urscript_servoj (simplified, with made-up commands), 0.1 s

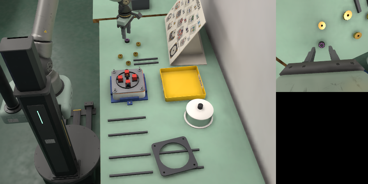R joints 22 32 -44 101 26 58 43, 331 -419 854, 0 0 -100, -87 49 0, 46. Torso joints 384. Base. Camera -1079 -398 1912, 67 -3 -74, -8 -100 -3
servoj([0.3918, 0.5603, -0.7652, 1.7604, 0.4512, 1.0056, 0.7540])
rq_move(149)
set_torso([0.384])
set_base([0.000, 0.000, 0.0000])

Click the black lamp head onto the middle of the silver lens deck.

servoj([0.4001, 0.5762, -0.7541, 1.7691, 0.4646, 0.9837, 0.7451])
